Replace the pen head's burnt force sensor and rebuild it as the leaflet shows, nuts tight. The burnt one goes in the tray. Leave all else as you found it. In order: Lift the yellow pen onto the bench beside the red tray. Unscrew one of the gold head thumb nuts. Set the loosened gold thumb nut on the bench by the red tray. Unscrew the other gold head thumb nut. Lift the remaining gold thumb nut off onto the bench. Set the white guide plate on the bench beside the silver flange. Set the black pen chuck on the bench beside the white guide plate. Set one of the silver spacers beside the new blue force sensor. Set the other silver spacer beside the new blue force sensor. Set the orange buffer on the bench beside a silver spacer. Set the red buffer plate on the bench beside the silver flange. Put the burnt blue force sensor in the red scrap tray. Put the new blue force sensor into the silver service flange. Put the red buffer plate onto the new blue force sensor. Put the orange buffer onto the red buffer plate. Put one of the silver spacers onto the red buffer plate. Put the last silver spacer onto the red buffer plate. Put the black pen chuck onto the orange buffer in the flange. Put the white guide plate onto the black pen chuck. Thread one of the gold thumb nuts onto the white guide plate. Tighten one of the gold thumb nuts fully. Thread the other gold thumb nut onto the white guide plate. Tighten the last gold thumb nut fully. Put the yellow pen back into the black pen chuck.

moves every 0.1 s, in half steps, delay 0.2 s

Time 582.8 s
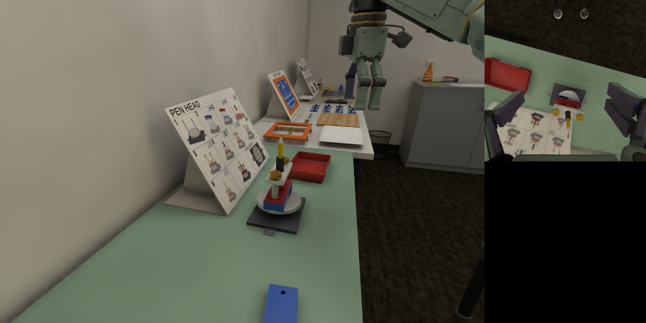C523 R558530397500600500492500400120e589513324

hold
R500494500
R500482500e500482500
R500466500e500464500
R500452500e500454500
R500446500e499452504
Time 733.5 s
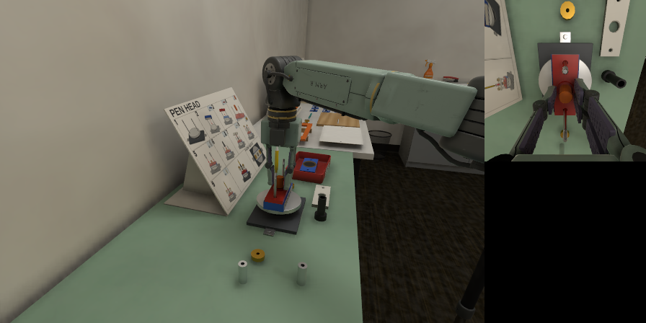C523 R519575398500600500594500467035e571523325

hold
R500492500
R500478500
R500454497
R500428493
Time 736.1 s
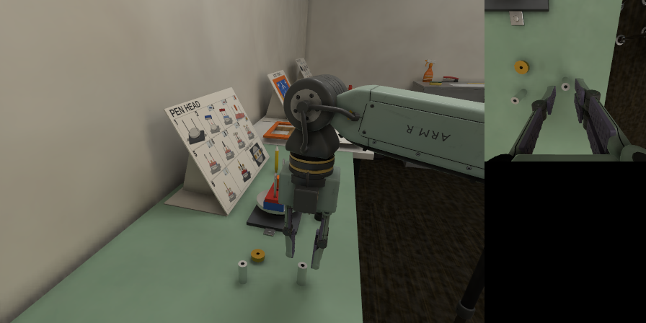C523 R522580341500600500594500467031e600532296

R500538500
R500544500
R500536500
R500526500
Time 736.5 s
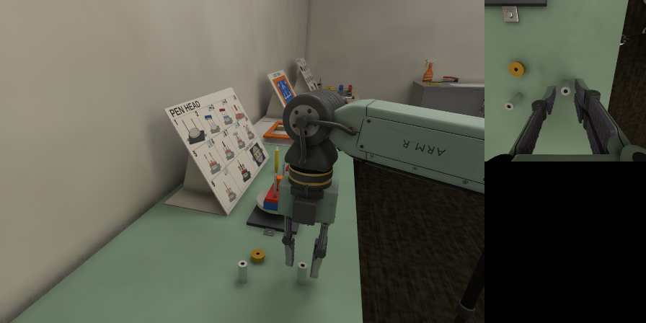C523 R522586341500600500594500467031e600534296

R500512500
hold
hold
R500498500500500500469
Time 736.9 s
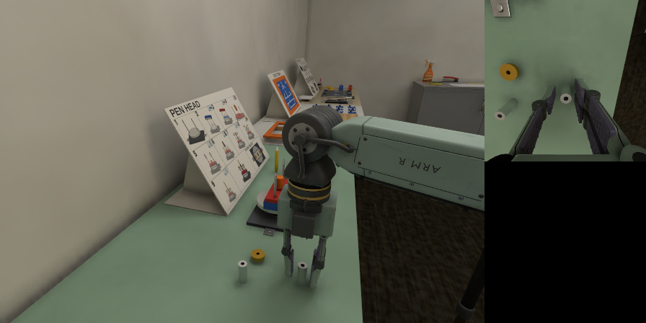C523 R522591341500600500594500467031e600537296

hold
hold
hold
hold
hold
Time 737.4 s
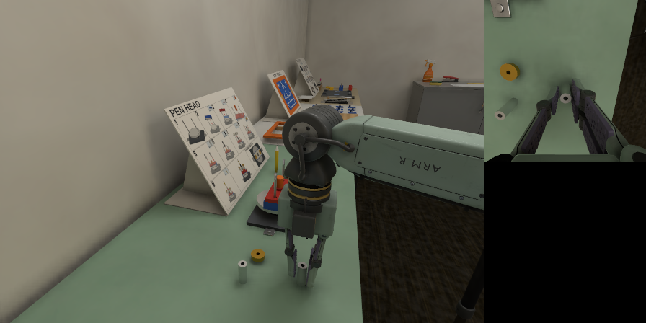C523 R522591341500600500594500467014e600537296

hold
hold
hold
hold
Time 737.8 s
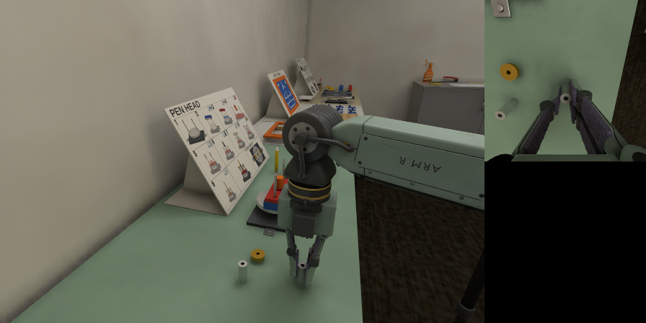C523 R522591341500600500594500467013e600537296

R499488504
R498472513
R495454534
R492442554
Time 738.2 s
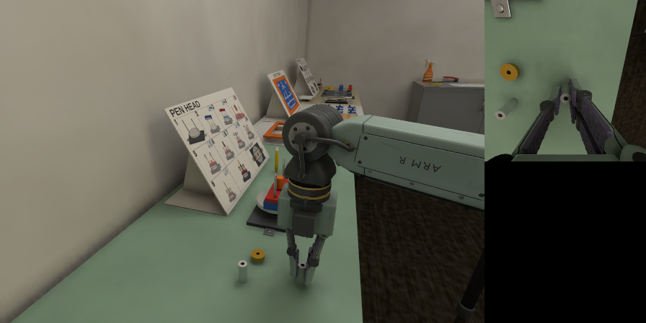C523 R522590341500600500594500467013e600536296

R489436569
R487434575
R488438573
R488436576
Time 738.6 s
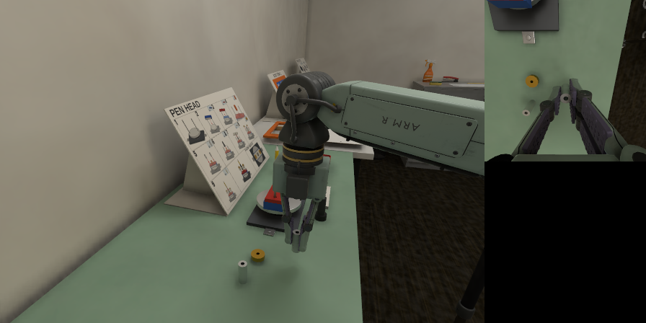C523 R520577354500600500594500467013e592528303

R487436578
R487436578
R488438573
R489442572
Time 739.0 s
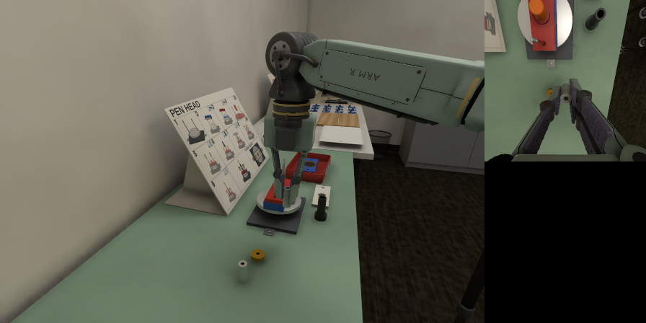C523 R517563370500600500594500467013e582520313

R491464563
R490488550
R495512531
R498522513
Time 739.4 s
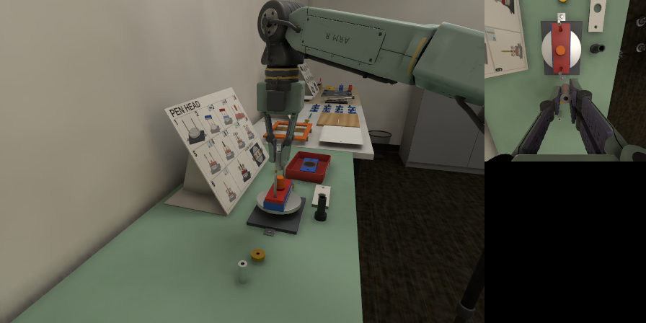C523 R515553385500600500594500467013e576515323

R500518503
hold
R500500500
hold
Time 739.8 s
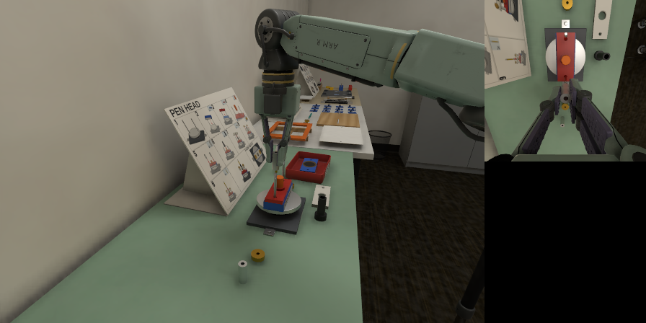C523 R515556387500600500594500467013e575516324

hold
R500506500
R500514500
R500520500
R500524500
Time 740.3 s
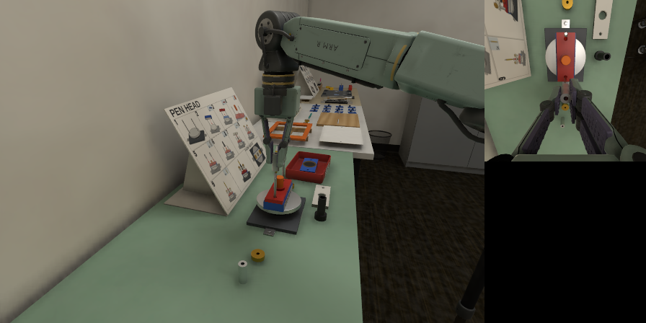C523 R515557388500600500594500467013e575517323

R500536500
R500548500
R500554500
R500550500
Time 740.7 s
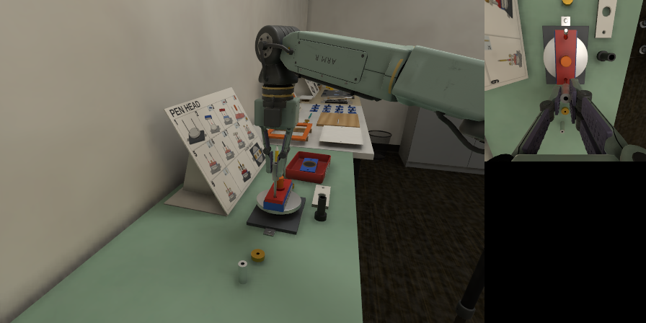C523 R515565388500600500594500467013e574520322

R500538500
R500524500
R500512500
hold
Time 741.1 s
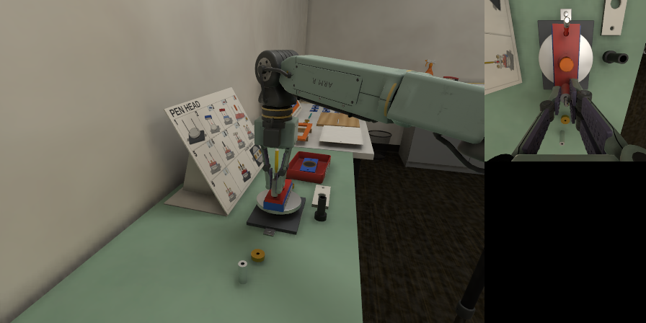C523 R515573388500600500594500467013e574524321

hold
R500502500500500500518
hold
hold
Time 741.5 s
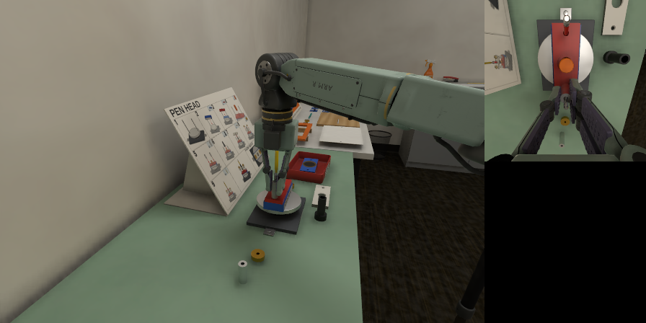C523 R515574388500600500594500467014e574524321

hold
hold
hold
R500490500
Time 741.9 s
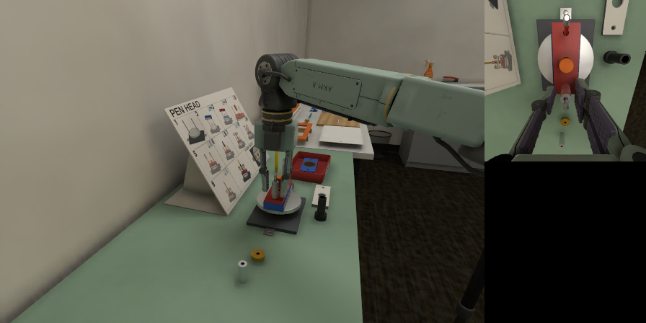C523 R515574388500600500594500467031e574525321

R500474500
R500446497
R498418496
R494408485
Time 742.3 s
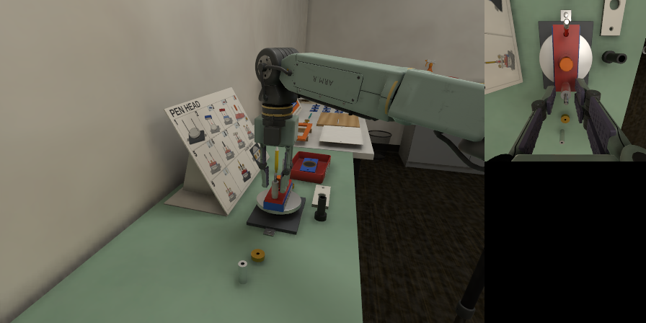C523 R515568387500600500594500467031e574522321

R488424469
R478462446
R468506426
R465542417
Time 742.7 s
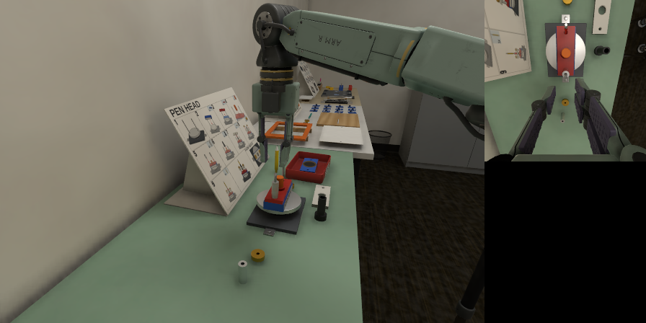C523 R513553383500600500594500467031e576516323

R464560414
R466566418
R464570414
R465568417
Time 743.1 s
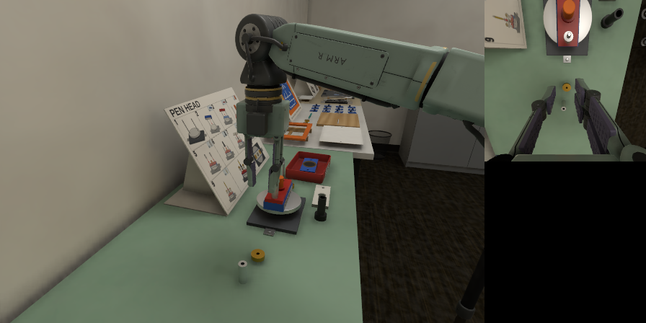C523 R504564363501600500594500467031e579522316

R467564421
R472556430
R481538451
R489522474
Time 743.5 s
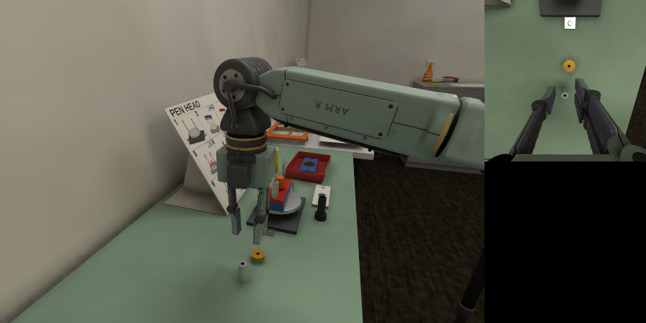C523 R498576347501600500594499467031e580529312

R494508491
hold
hold
R500510500
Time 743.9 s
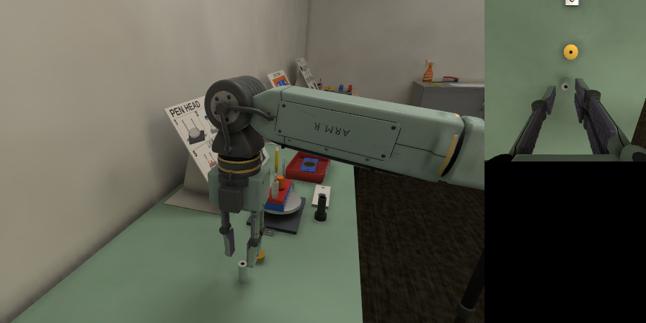C523 R496580342500600500594500467031e580532311

R500522500
R500538500
R500546500
R500536500
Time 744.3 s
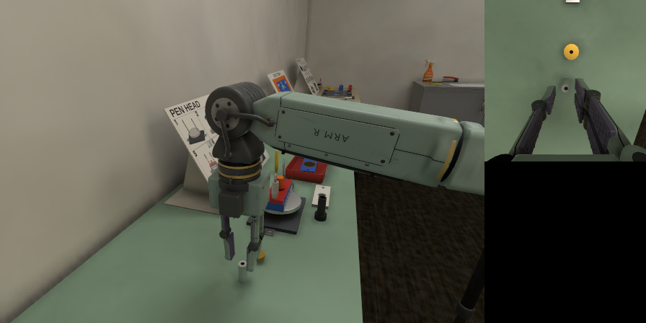C523 R496585342500600500594500467031e580534311

R500524500
hold
hold
R500500500500498500469
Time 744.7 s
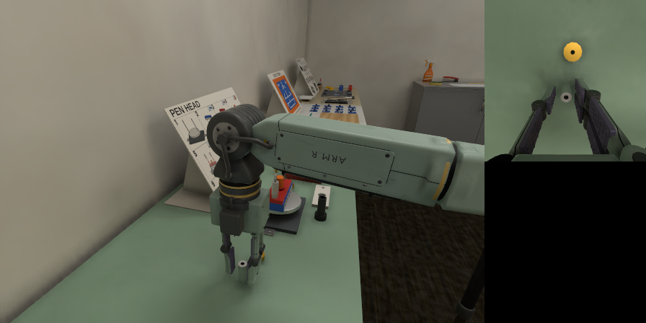C523 R496591342500600500594500467031e580537310

hold
hold
hold
hold
hold
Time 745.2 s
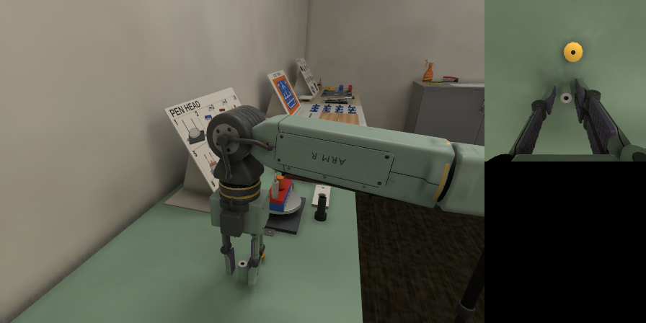C523 R496591342500600500595500468031e580537310

hold
hold
hold
hold
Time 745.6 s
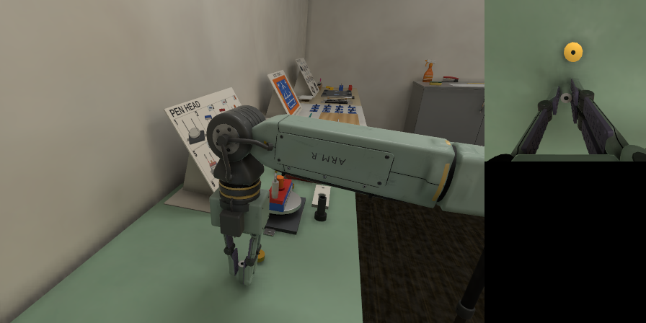C523 R496591342500600500595500468014e580537310

hold
hold
hold
hold
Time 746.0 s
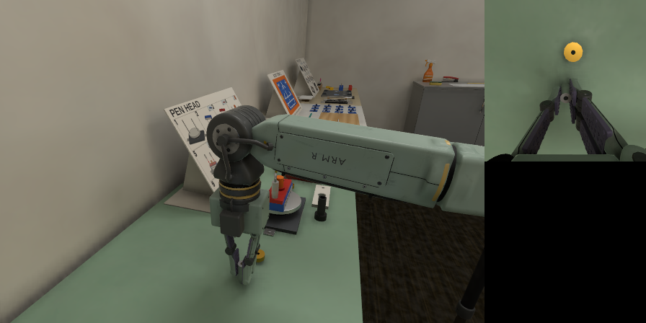C523 R496591342500600500595500468013e580537310

R500484500
R500464503
R504436508
R506416515
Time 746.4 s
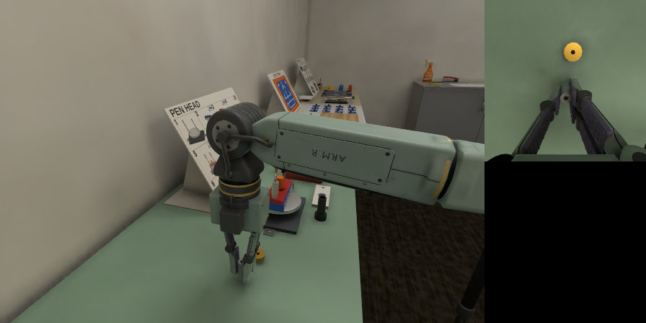C523 R496587342500600500595500468013e580535311

R509404524
R514408538
R521416555
R527428567
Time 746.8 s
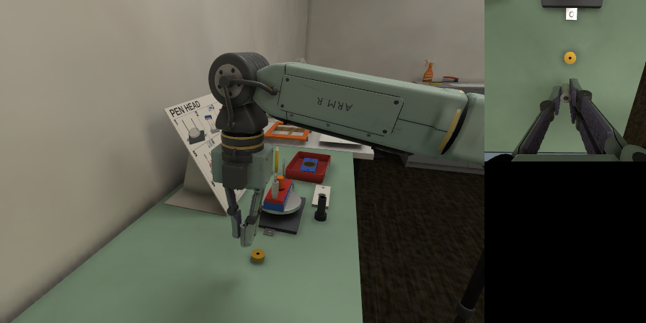C523 R498570346500600500595500468013e580528313

R530444577
R533458587
R535474593
R538484596
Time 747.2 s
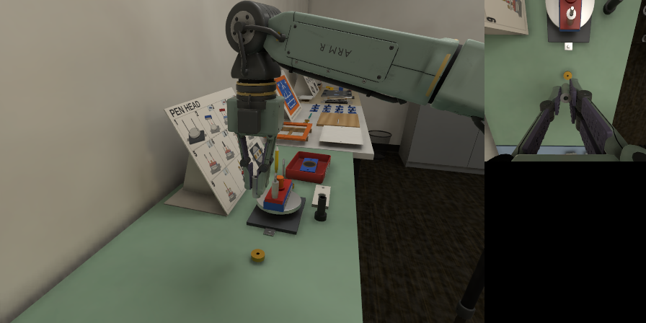C523 R504555364500600500595500468013e579518318

R539490599
R538492596
R539494599
R537496597
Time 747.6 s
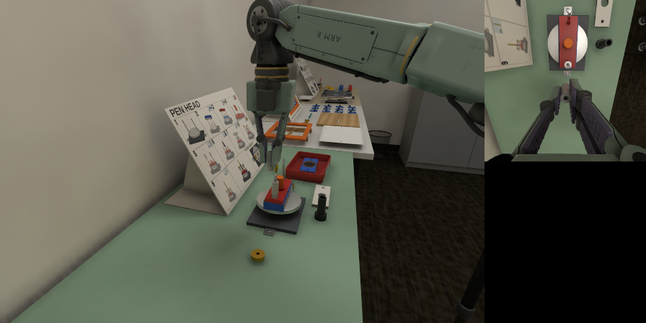C523 R512552383500600500595500468013e576515323

R535502593
R532508581
R522518554
R510524527
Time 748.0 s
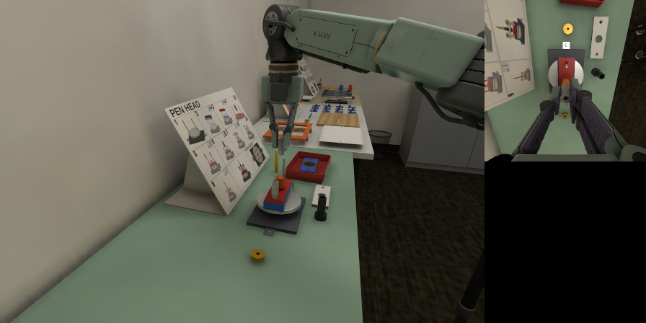C523 R521553405500600499595500468013e571512333

R503518510
hold
hold
hold
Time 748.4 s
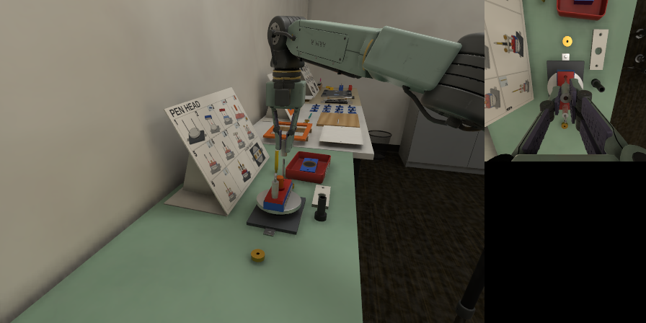C523 R522556409500600500595500468013e569514334

hold
R500506497
R501514498
R500520500
R500524500499502502500
R500536500
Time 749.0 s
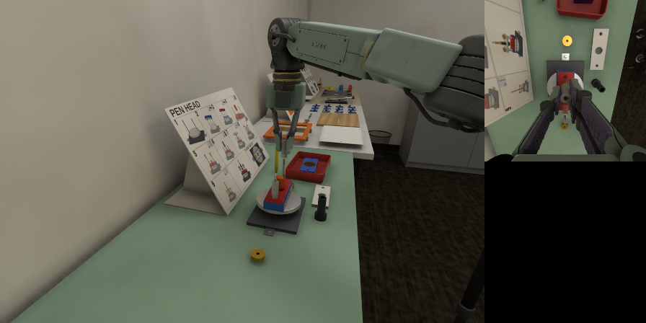C523 R522558409500600500595500468013e569515334

R500548500
R500554500
R500548500
R500536500
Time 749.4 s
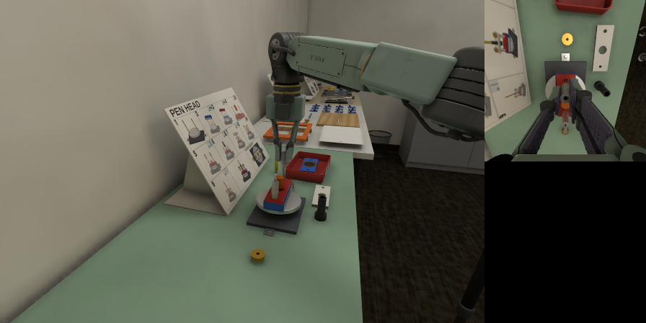C523 R522565409500600499594500467013e569518333

R500524500
hold
hold
R500500500
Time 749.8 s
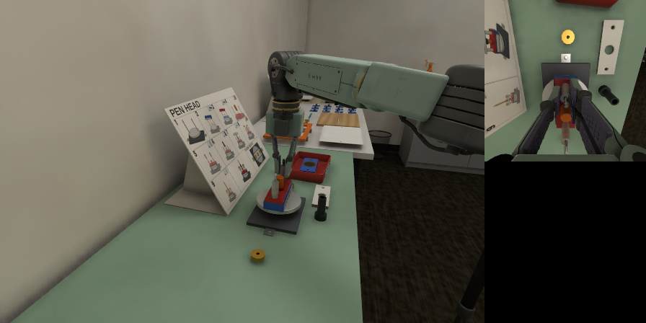C523 R522574409500600499594500467013e568521331

hold
R500500500500500500518
hold
hold
hold
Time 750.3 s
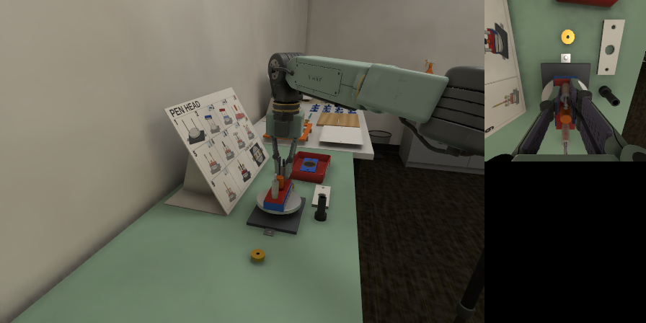C523 R522574409500600500594500467016e568521331

hold
hold
R500498500
R500486500
R500466500
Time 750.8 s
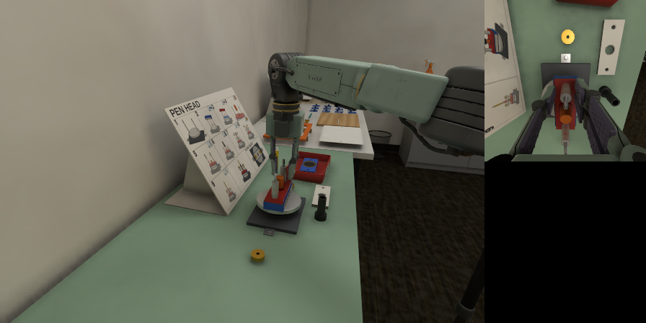C523 R522574409500600500594500467031e568521331

R501438498
R502416497500500500504
R513414490
R525430479
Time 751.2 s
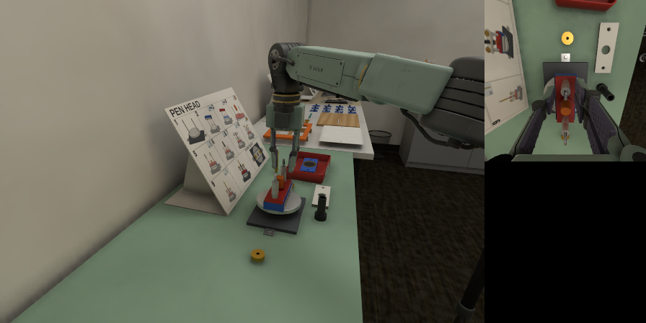C523 R522566408500600500594500467031e569518332

R539474467
R549518457
R553554452
R555572453
